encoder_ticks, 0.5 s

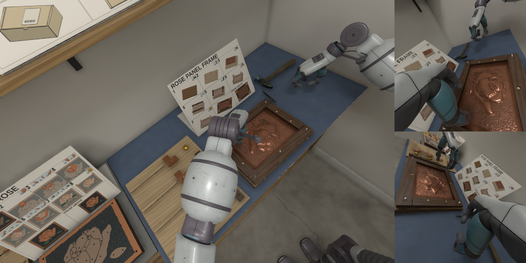R joints 33 32 -6 88 63 -85 -51, 681 -345 905, 0 1 -100, 53 85 1, 11, tips 24 36 133, 26 81 135, 8 54 93. L joints 50 39 -53 103 57 -58 3, 650 51 916, -2 -10 -100, -68 73 -6, 70, tips 22 -13 153, 30 -103 154, 5 -103 154. Torso joints 557. Base. Camera 341 328 1607, 52 -16 -84, -52 -84 -16
2426,2415,1985,3048,2769,1075,1472,11,24,36,133,26,81,135,8,54,93,2617,2486,1442,3224,2696,1390,2083,70,22,-13,153,30,-103,154,5,-103,154,557,0,0,2048

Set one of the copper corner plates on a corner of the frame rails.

2426,2415,1985,3048,2769,1075,1473,11,24,35,133,26,81,135,8,54,93,2541,2608,1521,3271,2586,1393,2309,69,22,-13,153,30,-103,154,5,-103,154,557,0,0,2048
